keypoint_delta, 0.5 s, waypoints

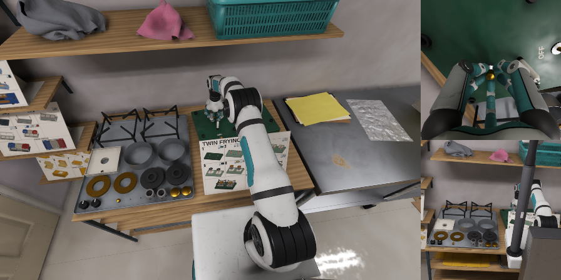R 27 803 764, 0 100 0, -84 0 -55, 25, tips 0 -21 146, 19 -6 146, 12 16 147, -12 16 146, -19 -6 147. Base. Camera 896, 0 81 59, 100 0 0

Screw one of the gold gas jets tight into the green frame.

R500500500465501510534500491t500506500i494502500m497496500r503496500l505502500 B500500500
